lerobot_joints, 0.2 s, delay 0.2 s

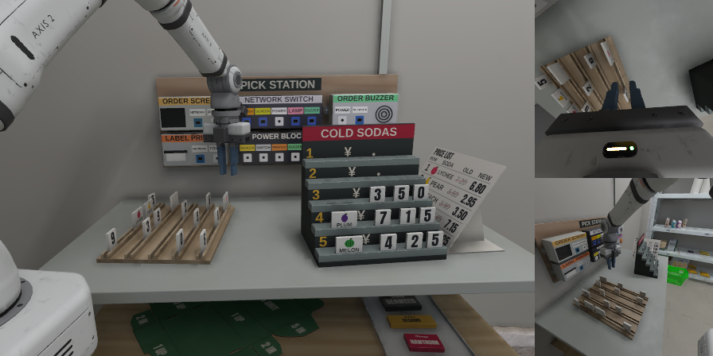R joints 16 40 86 0 54 -6, 644 -171 137, 0 0 -100, -18 -98 0, 19. Torso joints 494. Camera -226 -404 337, 96 15 -24, 15 -99 -1
{"j1.pos": 16.3, "j2.pos": 40.1, "j3.pos": 85.6, "j4.pos": -0.2, "j5.pos": 54.3, "j6.pos": -6.0, "grip.pos": 17, "t1.pos": 494.0}

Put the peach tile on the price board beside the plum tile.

{"j1.pos": 13.1, "j2.pos": 49.4, "j3.pos": 76.7, "j4.pos": 0.4, "j5.pos": 53.9, "j6.pos": -17.0, "grip.pos": 17, "t1.pos": 494.1}
